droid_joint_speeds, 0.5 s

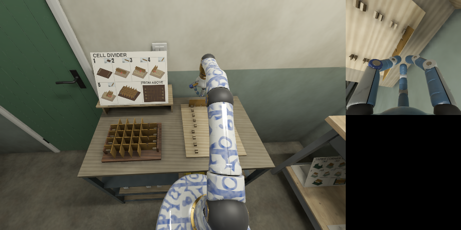R joints 7 62 1 37 -1 72 -5, 733 -74 134, 15 -1 -99, 99 -2 15, 12, tips 0 -14 146, 12 7 146, -12 7 147. Torso joints 538. Base. Head -3 49. Camera 18 147 740, 66 -3 -75, -5 -100 0

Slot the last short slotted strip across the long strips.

[0.00, 0.02, 0.00, 0.07, 0.00, -0.09, 0.00, 0.86, 0.000, -0.008, 0.000, 0.009, 0.005, 0.001, -0.009, 0.003, 0.000, 0.000, 0.000, 0.000, 0.000, 0.00, 0.00]
